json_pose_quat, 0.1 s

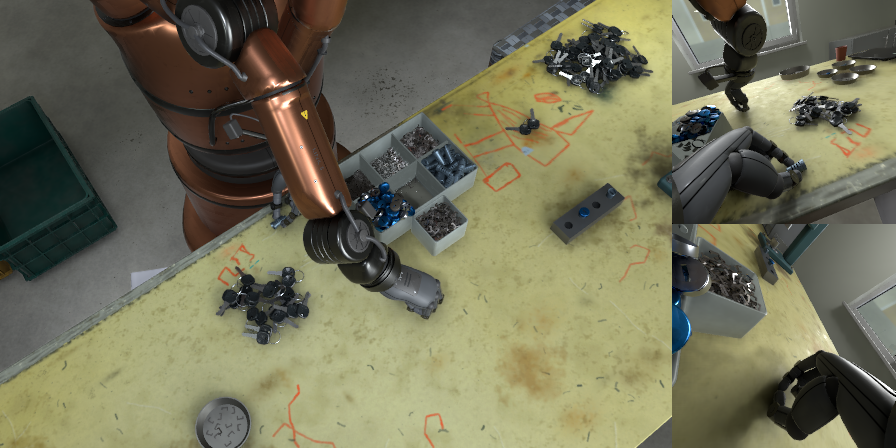R 636 54 -3, 1 2 -100, 70 72 2, 0, tips 15 31 90, 16 45 91, 5 37 61, -9 34 55. L 410 -67 12, 17 -54 -82, -95 -30 0, 0, tips 14 -31 104, 14 -49 105, 6 -38 53, -8 -36 47. Camera 918 -171 913, -44 17 -88, 46 89 -6
{"right": {"position": [0.636, 0.054, -0.003], "rotation": [0.002, 0.375, 0.927, 0.010], "gripper": 0.000, "thumb": [0.015, 0.031, 0.090], "index": [0.016, 0.045, 0.091], "middle": [0.005, 0.037, 0.061], "ring": [-0.009, 0.034, 0.055]}, "left": {"position": [0.410, -0.067, 0.012], "rotation": [0.176, 0.770, -0.565, 0.239], "gripper": 0.000, "thumb": [0.014, -0.031, 0.104], "index": [0.014, -0.049, 0.105], "middle": [0.006, -0.038, 0.053], "ring": [-0.008, -0.036, 0.047]}}

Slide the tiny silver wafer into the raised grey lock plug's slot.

{"right": {"position": [0.636, 0.054, 0.006], "thumb": [0.015, 0.030, 0.090]}, "left": {"position": [0.410, -0.068, 0.025], "thumb": [0.014, -0.039, 0.101], "index": [0.015, -0.041, 0.103], "middle": [0.005, -0.038, 0.053], "ring": [-0.008, -0.035, 0.048]}}
